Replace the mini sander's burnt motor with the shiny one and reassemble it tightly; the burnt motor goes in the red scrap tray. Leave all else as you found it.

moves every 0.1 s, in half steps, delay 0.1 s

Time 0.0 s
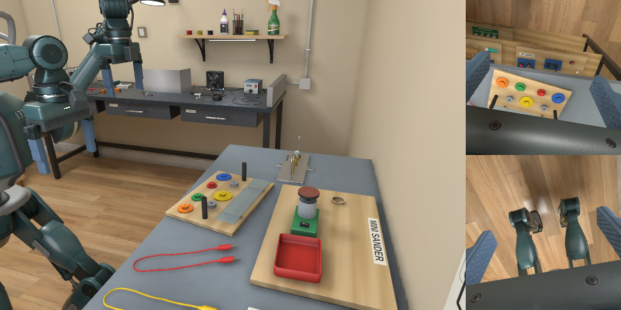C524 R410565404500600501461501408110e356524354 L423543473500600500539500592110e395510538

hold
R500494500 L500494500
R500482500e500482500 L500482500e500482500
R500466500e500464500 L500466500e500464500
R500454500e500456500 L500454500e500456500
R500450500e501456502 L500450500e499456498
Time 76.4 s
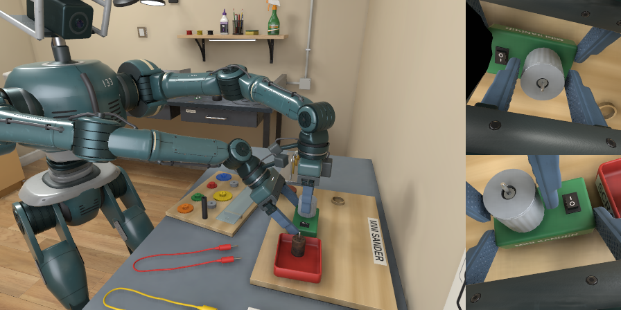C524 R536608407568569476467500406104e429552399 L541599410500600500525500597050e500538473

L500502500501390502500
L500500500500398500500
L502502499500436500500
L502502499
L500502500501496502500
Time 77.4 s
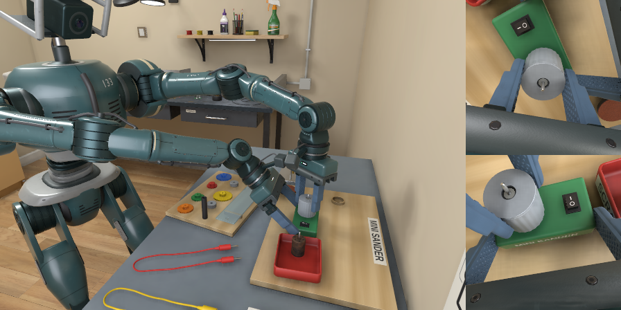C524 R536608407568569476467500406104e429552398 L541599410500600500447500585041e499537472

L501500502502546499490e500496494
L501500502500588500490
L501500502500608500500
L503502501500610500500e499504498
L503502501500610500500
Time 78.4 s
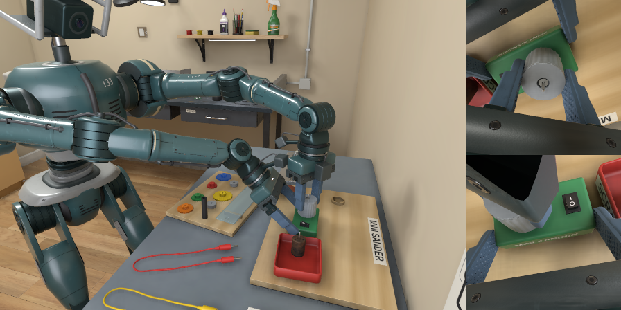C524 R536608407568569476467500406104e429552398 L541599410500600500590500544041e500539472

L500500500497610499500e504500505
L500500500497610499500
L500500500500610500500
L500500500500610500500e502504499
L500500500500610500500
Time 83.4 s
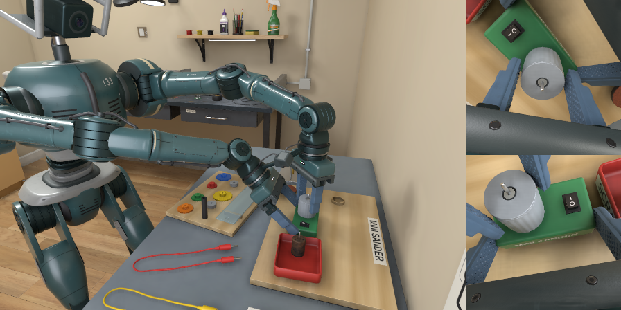C524 R536608407568569476467500406104e429552399 L541600410499600500469500595044e499537472

L501502502500500500460
L501502502500508500490
L500502500500546500490
L500502500500588500490
L500502500500608500500
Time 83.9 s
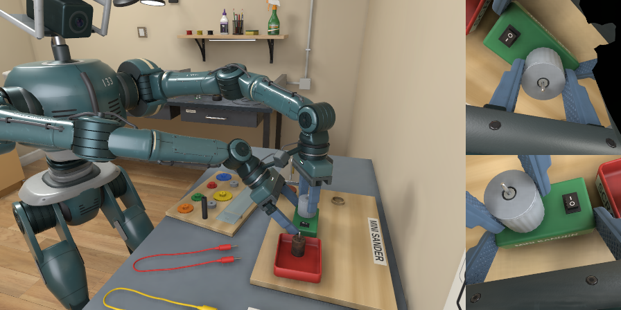C524 R536608407568569476467500406104e429552399 L541600410500600500492500600041e499537472

L502502499500610500500
L502502499500610500500e498500501
L502502499497610499500
L500502500497610499500
L500502500498612501500
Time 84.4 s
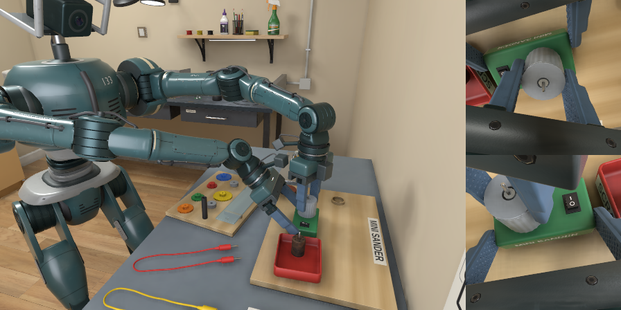C524 R536608407568569476467500406104e429551399 L541600410500600500581500559041e500538472

L500502500500612500500e499500498
L500502500500610500500
L500502500498610501500
L500502500498610501500
L500502500500610500500
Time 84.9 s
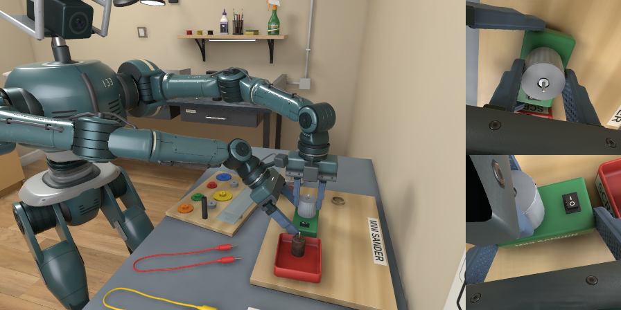C524 R536608407568569476467500406104e429552398 L541600410500600500592501460041e500540472

L500502500500612500500e499500498
L500502500500612500500
L500502500498610501500
L500502500498610501500
L500502500497612499500e503496503
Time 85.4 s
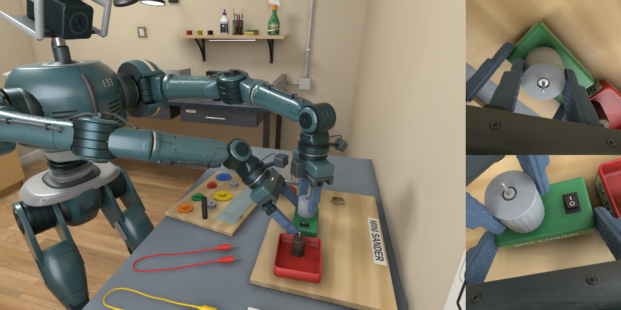C524 R536608407568569476467500406104e429552398 L541600410499600501503501400041e500541472

L500502500497612499500
L500502500497606499500
L500502500498582501500
L500502500498554501500
L504500498498530501500
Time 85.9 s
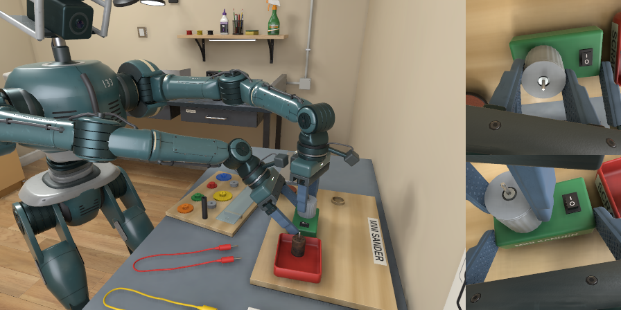C524 R536608407568569475466500406104e429552399 L540600410500600501433500426041e500541473

hold
hold
L502500499500504500515
hold
hold
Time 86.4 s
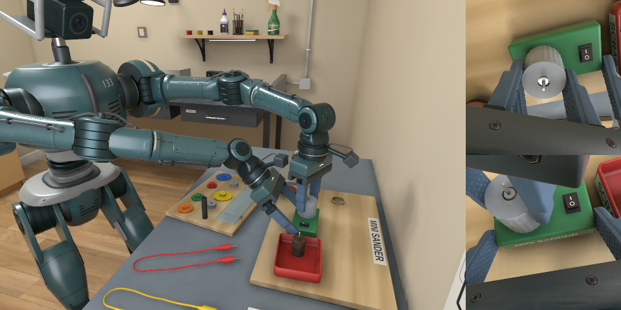C524 R536608407568569475466500406104e429552399 L541600410499600501426500433051e500542472

L502502499
L502498499
L502476499
L502452504498498501516
L497444523500494500500
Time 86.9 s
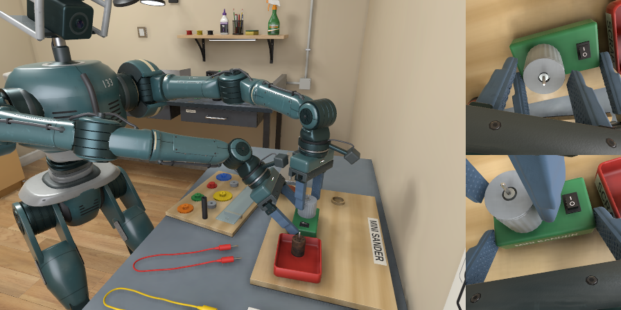C524 R536608407568569475466500406104e429552399 L541596410499600500426500433056e500541472

L493450551500486500500e520458568
L490468574500480500500
L487484588501476502500
L488494594501474502500
L487496592501474502500
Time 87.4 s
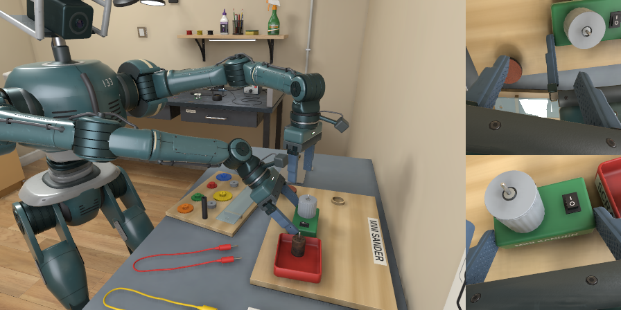C524 R536608407568569476466500406104e429552399 L538586427500600500438500422072e505533492

L488514579501478502500
L491534560501484502500
L495556535501490502500
L498566512e502518510
L500564500
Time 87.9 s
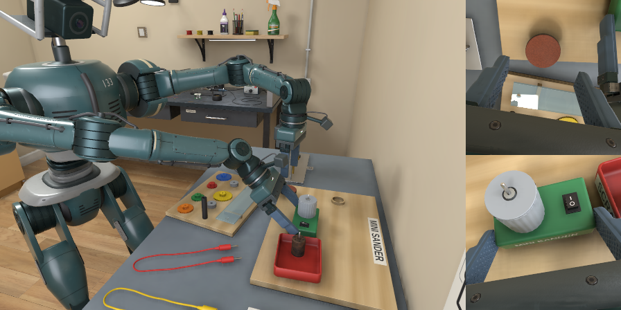C524 R536608407568569476466500406104e429552399 L536596444499600500451500413072e506536512

L500550500
L502528499
L502510499
hold
hold
L502520499500500500492
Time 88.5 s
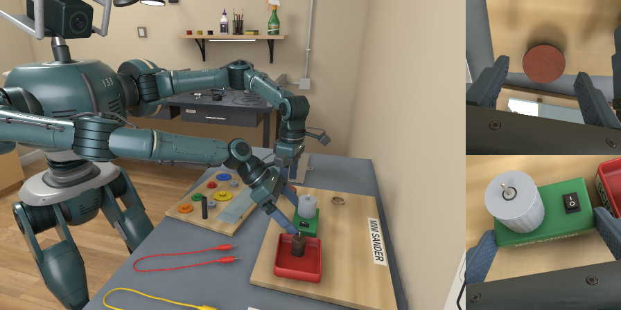C524 R536608407568569476466500406104e429552399 L536603444499600500451500413072e506539512

L501536497
L499536498
L500524500
L500514500
hold
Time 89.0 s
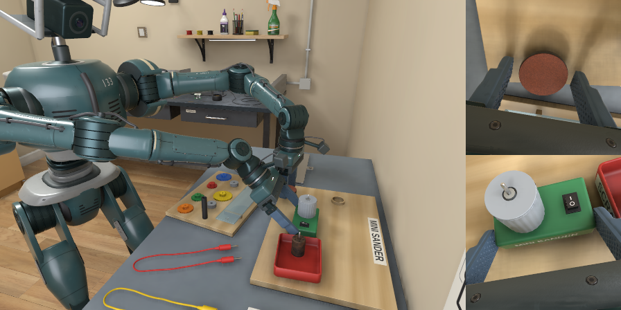C524 R536608407568569476466500406104e429552399 L536610443499600500450500413064e506541511

hold
L502500499500500500460
L502500499500500500460
L502502499500500500460
L500502500500500500460
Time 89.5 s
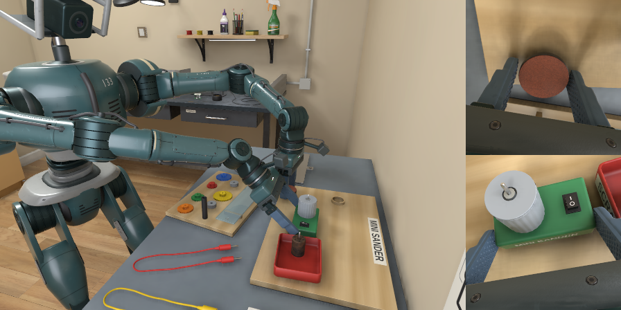C524 R536608407568569476466500406104e429552399 L536610443499600500451500413050e506542511

L500502500500500500490
L500502500500500500490
L502502499500500500490
hold
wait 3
L502474499
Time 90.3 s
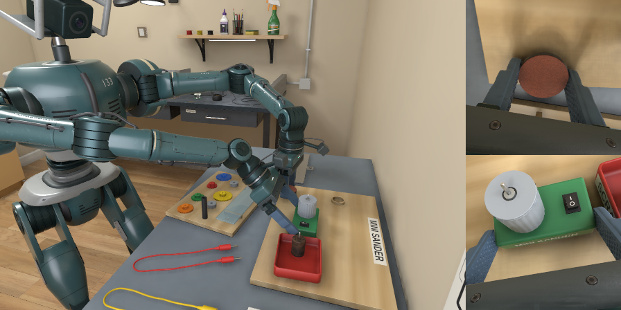C524 R536608407568569476466500406104e429552399 L536610443500600500451500413048e506542511

L502444499e497472503
L502424499
L502422495
L506432469
L510446441
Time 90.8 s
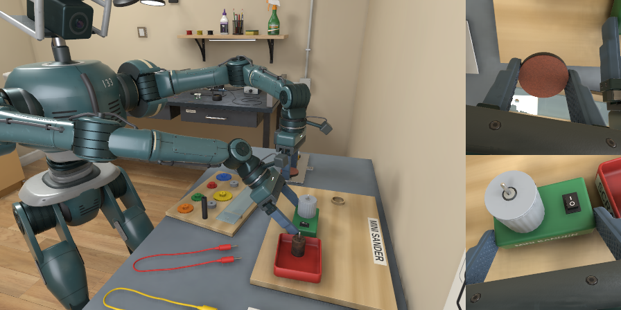C524 R536608407568569476466500406104e429552399 L536593442500600500451500413048e506536512

L513468418
L516484404
L518494399e483498383
L517496402
L514506425
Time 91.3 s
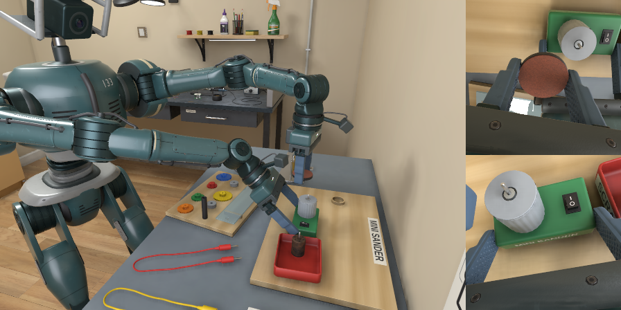C524 R536608407568569476466500406104e429552399 L540586419499600500451500413048e504533487

L509518450
L506516478
L503508492
hold
hold
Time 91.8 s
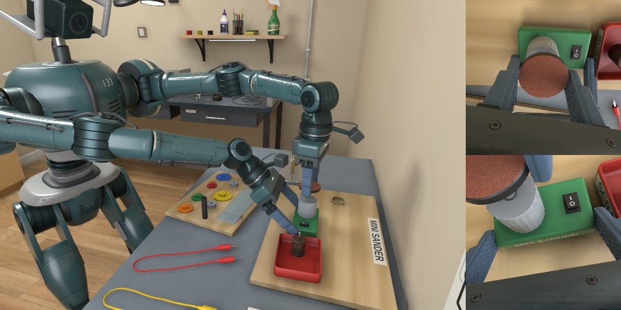C524 R536608407568569476466500406104e429552399 L541589410500600500450500413048e499536472

hold
hold
hold
L504502498
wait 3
L499504503
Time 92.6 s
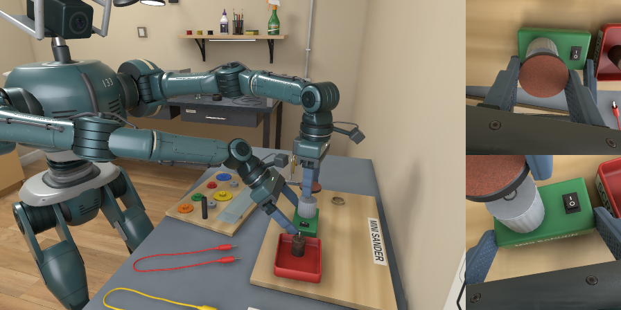C524 R536608407568569476466500406104e429552399 L541589410499600500451500413048e499536472

L497506503
L497510503
L498514501
L502516499
L502516499
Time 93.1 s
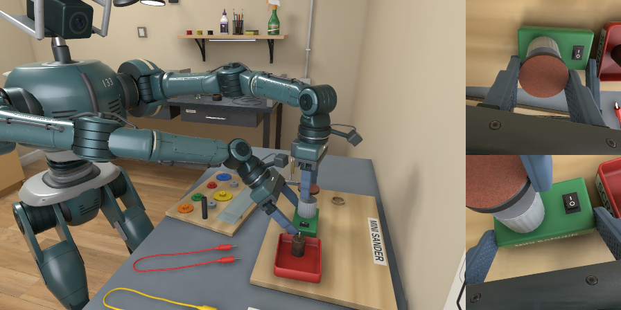C524 R536608407568569476467500406104e429552399 L540591410500600500451500413048e500537473

L502510499
hold
L500502500
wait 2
L500508500
L500514500
L500522500
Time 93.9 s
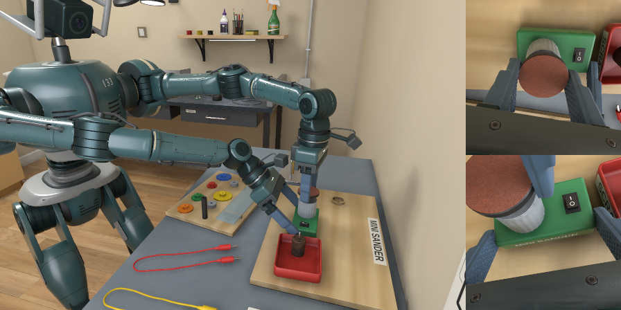C524 R536608407568569476467500406104e429552399 L540592410500600500451500413048e500538473

L500528500
L501534502
L501538502
L501538502
L501536502
L501528502
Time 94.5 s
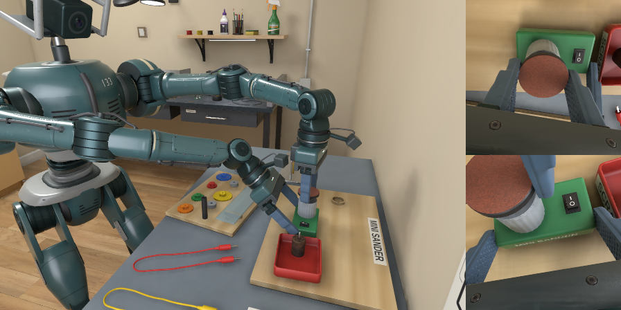C524 R536608407568569476467500406104e429552399 L541593410500600499451499413048e500538474

L501516502
L500508500
L500500500
L500496500
L500492500
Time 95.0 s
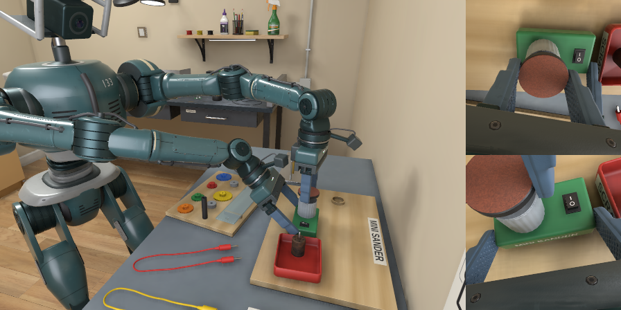C524 R536608407568569476467500406104e429552399 L541593410500600500451500413048e500538473

hold
hold
R499504498 L500496500
R502500499501500502510 L501500502500500500527
hold
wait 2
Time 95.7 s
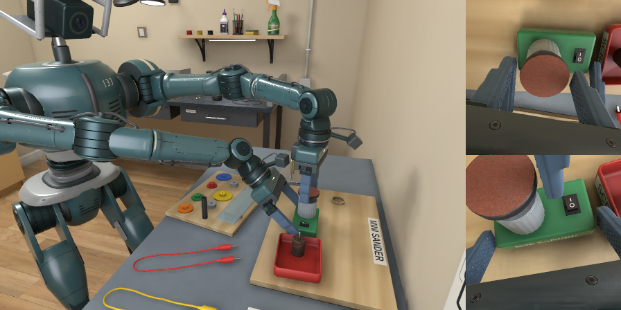C524 R536608407568570476466500406110e429552399 L541592410500600499451499413067e500538474

hold
hold
R496498502 L500498500
R483480505 L499470498e496478491
R467460510 L498436501
R453446513 L490410508
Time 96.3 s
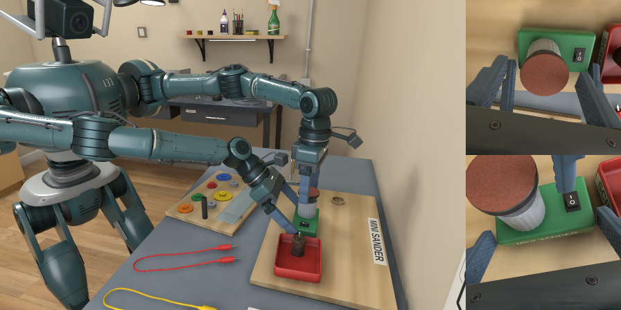C524 R535606408567570476467500406110e429550397 L541590410500600500451500413075e500536473

R448442515 L481406517
R445438519 L474420522
R443438520 L474444522
R451448517 L484472513
R463460511
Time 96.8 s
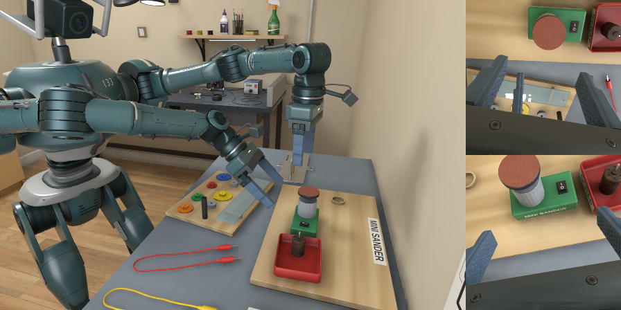C524 R521590413568569476467500406110e423534385 L536569414500600500451500413075e500526480

R481480506
hold
L500500500
hold
hold
hold
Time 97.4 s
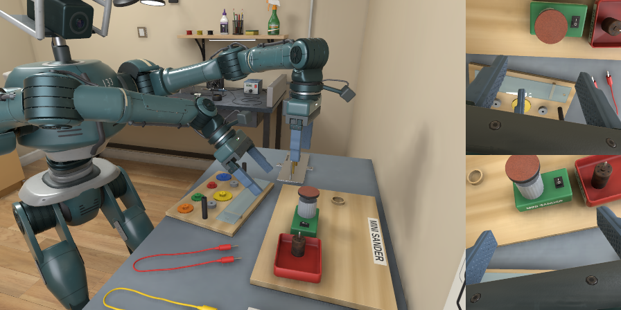C524 R516585414568570476467500406110e421529382 L535568415500600500451500413075e500525481

hold
L497500499
hold
L500498500
hold
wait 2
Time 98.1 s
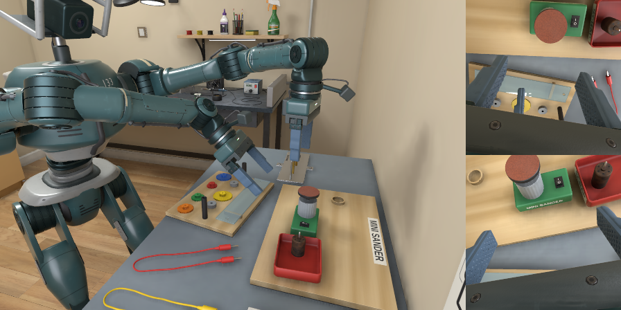C524 R516585414568570476467500406110e421529382 L535567415500600500451500413075e500525481

hold
hold
hold
hold
hold
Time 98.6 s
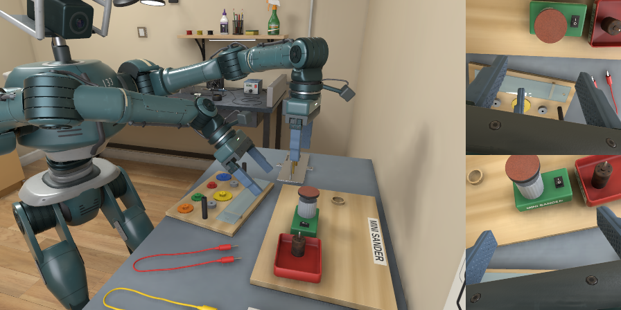C524 R516585414568570476467500406110e421529382 L535567415500600500451500413075e500525481

hold
hold
hold
hold
hold
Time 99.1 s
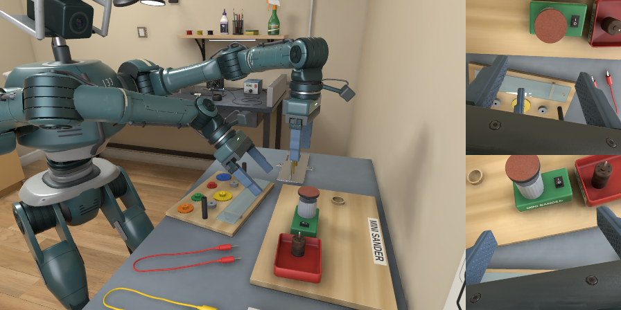C524 R516585414568570476467500406110e421529382 L535567415500600500451500413075e500525481

done
